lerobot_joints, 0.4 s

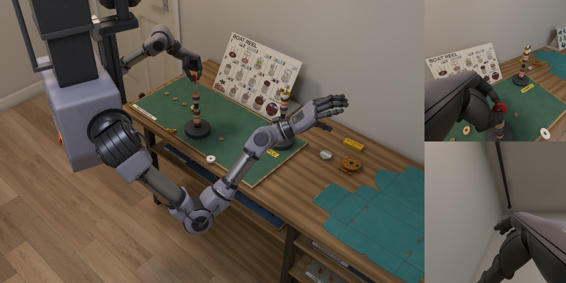R joints 26 14 111 138 30 -136, 684 -318 495, 92 -36 -18, 16 -9 98, 96, tips 15 -12 123, 26 105 124, 5 106 125, -16 106 122, -40 102 103. L joints 13 46 119 59 -81 43, 507 338 298, -3 -50 -87, -99 -11 10, 4, tips 14 -31 124, 21 -55 124, 5 -45 64, -12 -42 57, -28 -40 52. Torso joints 491. Base. Camera -134 -1170 1369, 32 68 -66, 90 -44 -1
{"right_j1.pos": 25.8, "right_j2.pos": 14.3, "right_j3.pos": 110.5, "right_j4.pos": 137.9, "right_j5.pos": 30.2, "right_j6.pos": -135.7, "right_grip.pos": 100, "right_thumb_x.pos": 15.0, "right_thumb_y.pos": -12.1, "right_thumb_z.pos": 123.1, "right_index_x.pos": 25.9, "right_index_y.pos": 105.5, "right_index_z.pos": 124.4, "right_middle_x.pos": 5.0, "right_middle_y.pos": 106.4, "right_middle_z.pos": 125.3, "right_ring_x.pos": -16.1, "right_ring_y.pos": 106.2, "right_ring_z.pos": 121.7, "right_little_x.pos": -39.7, "right_little_y.pos": 102.0, "right_little_z.pos": 103.2, "left_j1.pos": 12.9, "left_j2.pos": 45.8, "left_j3.pos": 119.4, "left_j4.pos": 59.0, "left_j5.pos": -80.9, "left_j6.pos": 43.2, "left_grip.pos": 4, "left_thumb_x.pos": 14.3, "left_thumb_y.pos": -31.0, "left_thumb_z.pos": 124.0, "left_index_x.pos": 21.1, "left_index_y.pos": -54.8, "left_index_z.pos": 124.2, "left_middle_x.pos": 5.0, "left_middle_y.pos": -44.6, "left_middle_z.pos": 63.8, "left_ring_x.pos": -11.7, "left_ring_y.pos": -42.1, "left_ring_z.pos": 57.2, "left_little_x.pos": -27.7, "left_little_y.pos": -40.2, "left_little_z.pos": 52.0, "t1.pos": 490.8, "forward.pos": 0.0, "left.pos": 0.0, "turn_left.pos": 0.0}

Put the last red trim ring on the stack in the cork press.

{"right_j1.pos": 25.9, "right_j2.pos": 14.3, "right_j3.pos": 110.4, "right_j4.pos": 137.9, "right_j5.pos": 30.2, "right_j6.pos": -135.7, "right_grip.pos": 100, "right_thumb_x.pos": 15.0, "right_thumb_y.pos": -12.0, "right_thumb_z.pos": 123.1, "right_index_x.pos": 25.9, "right_index_y.pos": 105.4, "right_index_z.pos": 124.4, "right_middle_x.pos": 5.0, "right_middle_y.pos": 106.3, "right_middle_z.pos": 125.3, "right_ring_x.pos": -16.1, "right_ring_y.pos": 106.2, "right_ring_z.pos": 121.8, "right_little_x.pos": -39.7, "right_little_y.pos": 102.0, "right_little_z.pos": 103.2, "left_j1.pos": 13.3, "left_j2.pos": 45.9, "left_j3.pos": 119.4, "left_j4.pos": 59.2, "left_j5.pos": -81.2, "left_j6.pos": 43.3, "left_grip.pos": 0, "left_thumb_x.pos": 16.2, "left_thumb_y.pos": -38.2, "left_thumb_z.pos": 122.3, "left_index_x.pos": 21.2, "left_index_y.pos": -51.1, "left_index_z.pos": 122.9, "left_middle_x.pos": 5.0, "left_middle_y.pos": -45.2, "left_middle_z.pos": 63.6, "left_ring_x.pos": -11.6, "left_ring_y.pos": -42.5, "left_ring_z.pos": 56.8, "left_little_x.pos": -27.8, "left_little_y.pos": -40.2, "left_little_z.pos": 52.1, "t1.pos": 490.9, "forward.pos": 0.0, "left.pos": -0.2, "turn_left.pos": 0.0}
